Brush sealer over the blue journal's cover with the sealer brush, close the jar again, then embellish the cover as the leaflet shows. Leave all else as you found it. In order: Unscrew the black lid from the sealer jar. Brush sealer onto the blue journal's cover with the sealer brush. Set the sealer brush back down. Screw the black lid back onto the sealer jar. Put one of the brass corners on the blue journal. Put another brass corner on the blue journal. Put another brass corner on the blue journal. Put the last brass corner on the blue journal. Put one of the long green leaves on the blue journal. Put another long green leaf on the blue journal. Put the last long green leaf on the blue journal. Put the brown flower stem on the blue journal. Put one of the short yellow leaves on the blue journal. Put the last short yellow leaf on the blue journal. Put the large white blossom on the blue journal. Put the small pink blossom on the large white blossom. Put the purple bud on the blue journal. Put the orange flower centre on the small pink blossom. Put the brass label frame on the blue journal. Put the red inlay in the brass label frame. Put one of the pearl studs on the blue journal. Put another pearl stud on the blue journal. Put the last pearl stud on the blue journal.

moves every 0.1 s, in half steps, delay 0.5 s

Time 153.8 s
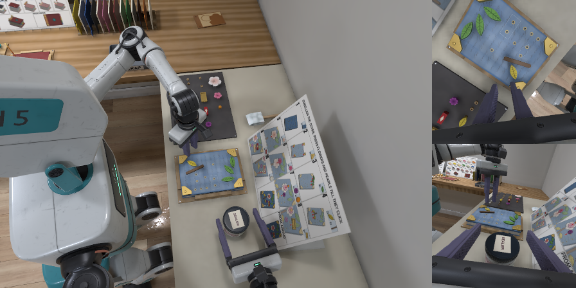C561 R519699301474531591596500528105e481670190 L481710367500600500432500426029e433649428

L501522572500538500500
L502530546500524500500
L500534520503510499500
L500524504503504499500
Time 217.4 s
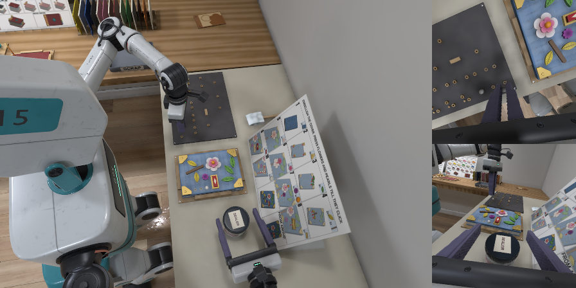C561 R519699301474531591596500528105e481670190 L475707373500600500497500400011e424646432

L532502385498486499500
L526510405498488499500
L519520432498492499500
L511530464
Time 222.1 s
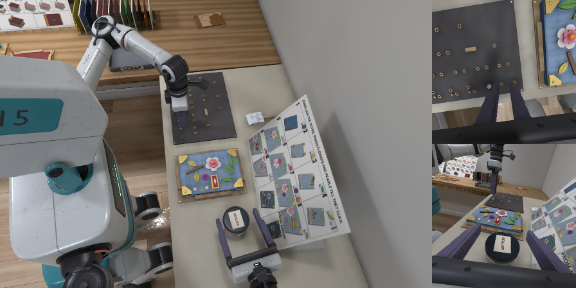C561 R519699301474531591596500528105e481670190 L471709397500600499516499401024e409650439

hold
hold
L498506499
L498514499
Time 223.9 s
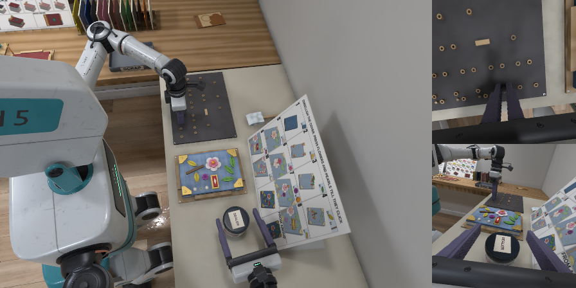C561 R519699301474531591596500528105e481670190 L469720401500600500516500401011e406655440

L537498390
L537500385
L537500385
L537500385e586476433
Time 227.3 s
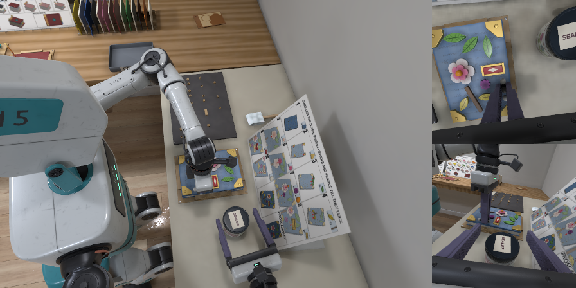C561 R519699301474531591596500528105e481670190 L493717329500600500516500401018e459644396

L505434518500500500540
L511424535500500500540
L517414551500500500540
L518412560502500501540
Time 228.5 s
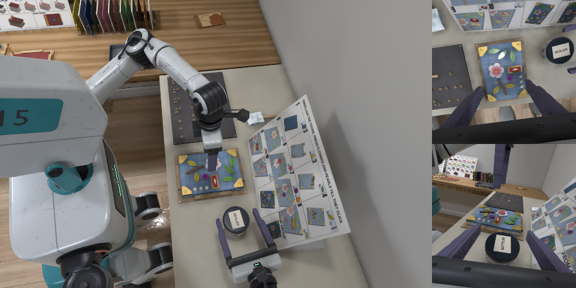C561 R519699301474531591596500528105e481670190 L498682346500600499516499401100e450631402

hold
R499482487
R497462472
R493446462
R492438457
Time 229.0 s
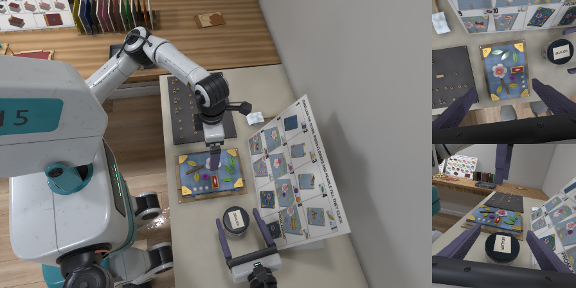C561 R519699301474531591596500528105e481670190 L499680347500600500516500401128e450631402

R493434456
R492438457
R495452467
R497466477
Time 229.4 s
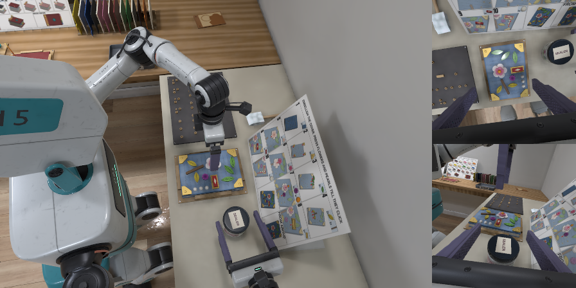C561 R518692296474531591596500528105e477669187 L499680347500600500516500401128e450631401

R497482488
hold
hold
hold
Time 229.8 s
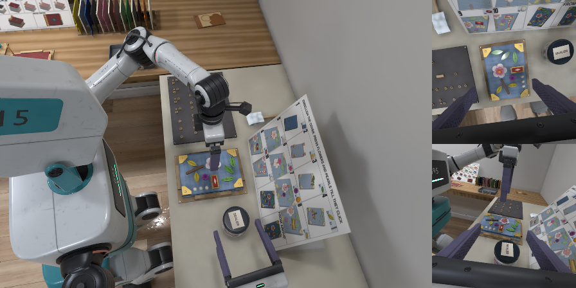C561 R517679287474531592596500527105e472667184 L499680347500600500516500401128e450631401

hold
hold
hold
hold
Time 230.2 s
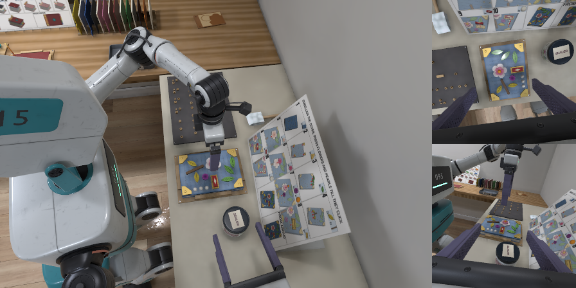C561 R516677285474531591596500528105e471666184 L499680347500600500516500401128e450631401

hold
hold
hold
hold
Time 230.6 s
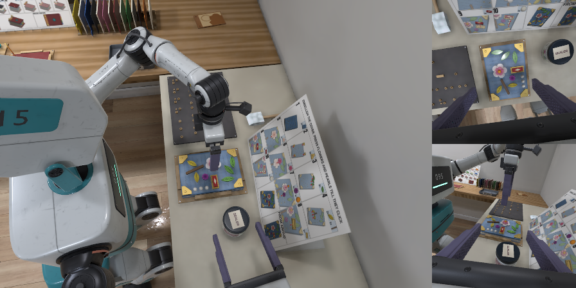C561 R516677286474531591596500528105e471666184 L499680347500600500516500401128e450631401

hold
hold
hold
hold
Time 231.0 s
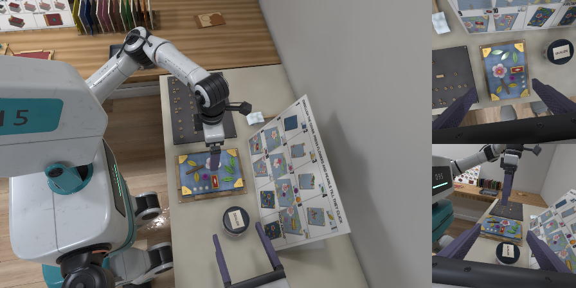C561 R516677286474531591596500528105e471666184 L499680347500600500516500401128e450631401

done
